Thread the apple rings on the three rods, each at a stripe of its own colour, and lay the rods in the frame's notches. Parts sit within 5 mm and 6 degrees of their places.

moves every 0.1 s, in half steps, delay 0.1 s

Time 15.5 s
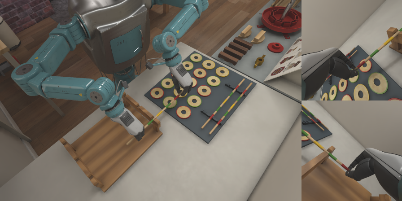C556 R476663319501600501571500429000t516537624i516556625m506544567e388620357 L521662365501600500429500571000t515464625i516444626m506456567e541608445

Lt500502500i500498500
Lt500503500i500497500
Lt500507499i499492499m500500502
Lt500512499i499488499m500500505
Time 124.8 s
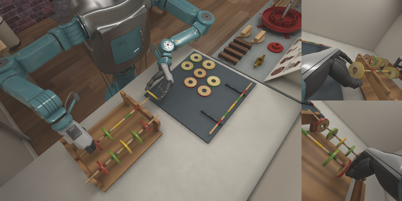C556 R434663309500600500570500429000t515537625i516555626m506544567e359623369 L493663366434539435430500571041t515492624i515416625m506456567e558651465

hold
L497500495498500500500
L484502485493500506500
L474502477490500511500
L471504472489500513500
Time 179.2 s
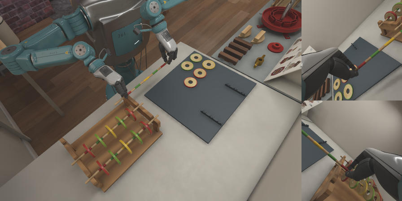C556 R460652357530591470564458436000t515536624i517554625m506545566e359623386 L507652402500600500429500571000t515465625i516446626m506456566e546604469

R428524474500500500500 L428522474
R447522467 L449520467
R464514471 L466516471
R483508481 L484508483
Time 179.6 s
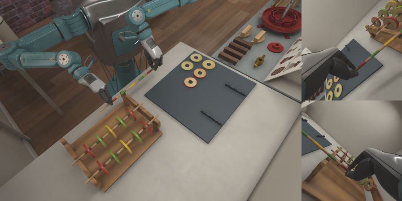C556 R446657352530590470564457436000t515536624i517554625m506545566e346628398 L493656397500600500430500571000t515465625i516446626m506456566e535606459

L494504493
L500500498
hold
L500500500
R502510500 L502510500
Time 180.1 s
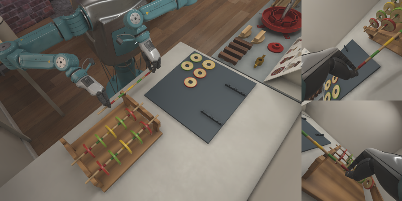C556 R445657350530591470564458436000t515536624i517554625m506545566e344628399 L492657395500600500430500571000t516465625i516446626m506456566e532607458

R502520500 L502520500e502506500
R502524500 L502524500500500502500e504506501
R500520500 L500520500
R500512500 L500512500
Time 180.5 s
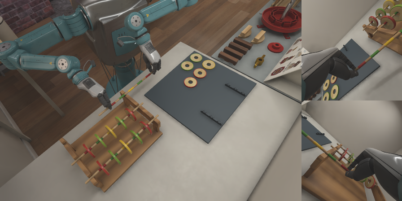C556 R445661350530591470564458436000t515536624i517554625m506545566e345628399 L492660395500600500430500571000t516465625i516446626m506456566e533608458

L500504498
hold
R500500502 L500500500
Lt501496498i501504498
Lt500499500i500501500
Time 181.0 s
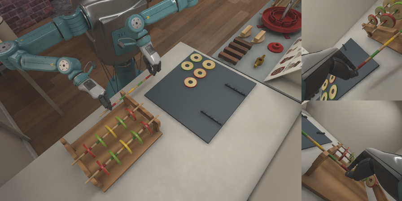C556 R445662350530591470564458436000t515536624i517554625m506545566e345628399 L492662395499600500430500571000t516465625i516446626m506456566e533609457

Lt500501500i500499500
Lt500501500i500499500
Lt500502500i500498500
Lt500502500i499497500
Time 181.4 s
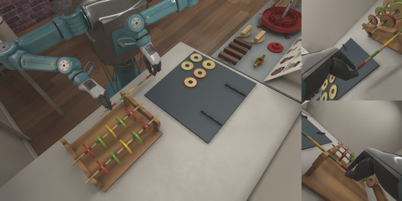C556 R446662350530591470564458436000t516536624i517554625m506545566e345628399 L492662395499600500430500571001t515466625i516445626m506456566e533609457

Lt500505500i499493500m500500501
Lt500509500i499489500m500501503
Lt500513499i499485499m500502504
Lt500516499i500483499m500501504
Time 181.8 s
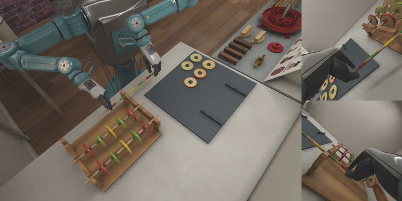C556 R446662350530591470564458436000t516536624i517554625m506545566e345628399 L492662395499600500430500571012t515473625i515436626m507457568e533609457

Lt500517500i500483500
Lt500518500i500482500m500499504
Lt500515500i500485500
Lt500508500
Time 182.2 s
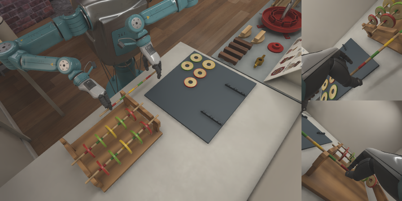C556 R446662350530591470564458436000t516536624i517554625m506545566e345628399 L492662395499600500430500571044t515494625i515414626m507457573e533609457

hold
Rt500505498
hold
hold
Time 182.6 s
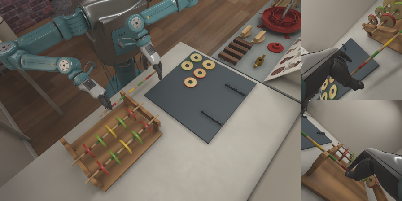C556 R446662350530591470564458436000t515536624i517554625m506545566e345628399 L492662395499600500430500571052t515499625i515407625m507457574e533609457

L500496500
L500480500
R497500497 L504462499
R486500485505500505500 L525462500500498500500
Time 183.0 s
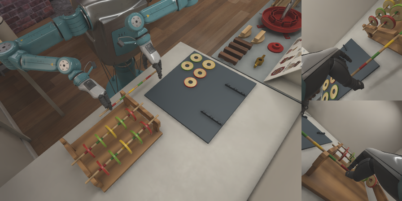C556 R446662350530591470564458436000t515536624i517554625m506545566e345628399 L492659395499600500430500571052t515499625i515407625m507457574e533608458

R475500471511502510500 L552472502501494498500
R463498455514502515500 L579486502500490498500
R449500442519500518500 L593500501500488500500
R441500434522500522500 L595526502500488500500e549512532
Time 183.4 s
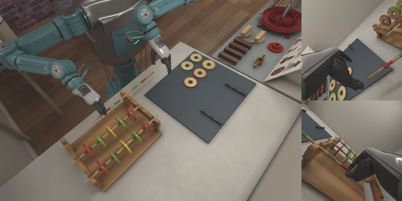C556 R439662343522595477566469432000t515536624i517554625m506545566e345628399 L504654395500600500426500568052t515499625i515407625m507457574e538606462

R438498430522500522500 L589548502500488500500
R441498434522498522500 L585562503500488498500
R447500441519498520500 L581566501500488498500
R458500454516500515500 L574562501500490500500
